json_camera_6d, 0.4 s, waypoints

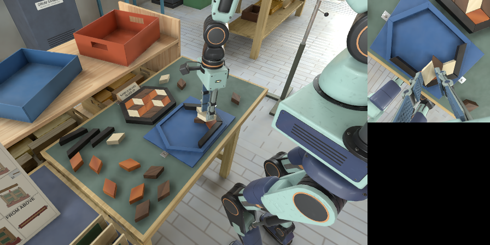R 82 -42 822, -1 71 71, -31 -67 67, 33. Base. Camera 1343, 0 -70 -71
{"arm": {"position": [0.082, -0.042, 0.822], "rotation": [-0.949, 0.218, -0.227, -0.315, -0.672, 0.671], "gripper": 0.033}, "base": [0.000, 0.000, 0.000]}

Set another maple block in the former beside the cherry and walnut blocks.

{"arm": {"position": [0.070, -0.035, 0.817], "rotation": [-1.000, 0.013, -0.024, -0.026, -0.703, 0.711], "gripper": 0.029}, "base": [0.000, 0.000, 0.000]}
